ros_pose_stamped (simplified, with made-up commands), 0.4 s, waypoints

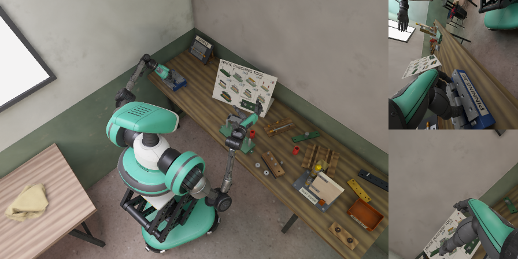R 525 -205 343, 67 74 -5, 74 -67 7, 96, tips 15 -12 123, 21 106 124, 4 106 125, -13 107 122, -28 104 102. L 597 463 55, 50 -10 -86, 18 98 -1, 39, tips 14 -10 124, 14 -83 125, 6 -45 63, -10 -43 56, -22 -42 51. Base. Camera -177 -625 1402, 35 42 -84, 64 -76 -11
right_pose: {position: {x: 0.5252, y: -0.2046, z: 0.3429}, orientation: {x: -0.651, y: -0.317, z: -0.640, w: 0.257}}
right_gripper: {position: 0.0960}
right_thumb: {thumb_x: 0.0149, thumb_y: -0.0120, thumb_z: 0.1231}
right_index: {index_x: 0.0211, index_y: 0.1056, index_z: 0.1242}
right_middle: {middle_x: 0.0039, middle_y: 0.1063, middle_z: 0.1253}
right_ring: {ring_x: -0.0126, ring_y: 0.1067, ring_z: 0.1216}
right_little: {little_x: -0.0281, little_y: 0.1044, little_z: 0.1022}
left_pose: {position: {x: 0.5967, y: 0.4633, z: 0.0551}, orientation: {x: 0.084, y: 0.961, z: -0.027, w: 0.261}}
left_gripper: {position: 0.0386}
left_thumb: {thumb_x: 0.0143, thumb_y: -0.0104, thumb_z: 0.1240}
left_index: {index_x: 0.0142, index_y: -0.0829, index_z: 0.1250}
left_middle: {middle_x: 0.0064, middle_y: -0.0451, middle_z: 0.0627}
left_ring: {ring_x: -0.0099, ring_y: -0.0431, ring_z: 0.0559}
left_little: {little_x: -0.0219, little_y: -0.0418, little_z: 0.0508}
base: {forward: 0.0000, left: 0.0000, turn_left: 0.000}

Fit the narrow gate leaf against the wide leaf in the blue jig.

right_pose: {position: {x: 0.5255, y: -0.2044, z: 0.3430}, orientation: {x: -0.651, y: -0.317, z: -0.640, w: 0.257}}
left_pose: {position: {x: 0.5978, y: 0.4636, z: 0.0519}, orientation: {x: 0.083, y: 0.961, z: -0.028, w: 0.261}}
left_gripper: {position: 0.0237}
left_thumb: {thumb_x: 0.0161, thumb_y: -0.0402, thumb_z: 0.1185}
left_index: {index_x: 0.0178, index_y: -0.0534, index_z: 0.1198}
left_middle: {middle_x: 0.0065, middle_y: -0.0444, middle_z: 0.0632}
left_ring: {ring_x: -0.0103, ring_y: -0.0426, ring_z: 0.0559}
left_little: {little_x: -0.0214, little_y: -0.0414, little_z: 0.0512}
base: {forward: 0.0000, left: -0.0002, turn_left: 0.000}
